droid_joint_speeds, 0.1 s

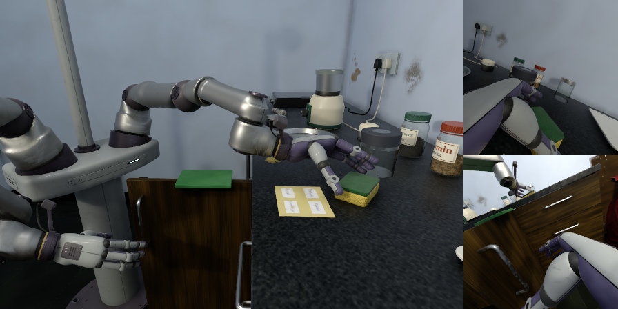R joints 32 61 137 -68 -54 33, 392 -146 674, -12 84 -53, 99 15 2, 106, tips 16 -13 135, 28 115 137, 5 116 137, -18 116 134. L joints -13 82 20 85 -44 -34, 874 133 888, 86 -14 -50, -28 -94 -21, 106, tips 17 13 136, 28 -115 137, 6 -116 138, -18 -116 134. Camera 972 -436 1129, -56 75 -34, 81 59 -2

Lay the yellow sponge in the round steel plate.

[0.00, 0.00, 0.00, 0.00, 0.00, 0.00, 0.00, 0.000, 0.000, 0.000, 0.000, 0.000, 0.000, 0.000, 0.000, 0.000, 0.000, 0.000, 0.000, 0.03, 0.14, -0.12, -0.03, 0.03, 0.03, 0.01, 0.000, 0.000, 0.000, 0.000, 0.000, 0.000, 0.000, 0.000, 0.000, 0.000, 0.000, 0.000]
